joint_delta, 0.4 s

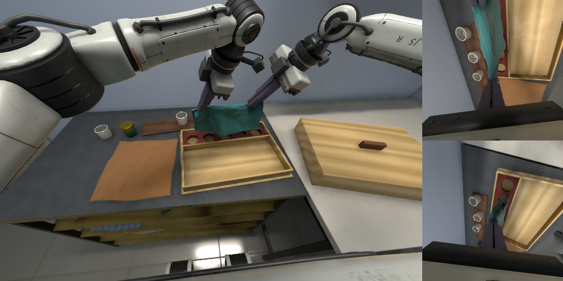R joints 107 52 -98 91 -69 66 -62, 566 -195 195, 28 43 -86, -94 -7 -34, 2. L joints 103 -9 -89 59 77 -105 -19, 554 -15 196, 31 31 -90, -94 -7 -34, 2. Torso joints 284. Base. Camera 149 -7 472, 67 -6 -74, -9 -100 0

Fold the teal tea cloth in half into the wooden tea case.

R473513492521479469503501 L470505488524483516523501 B500500500
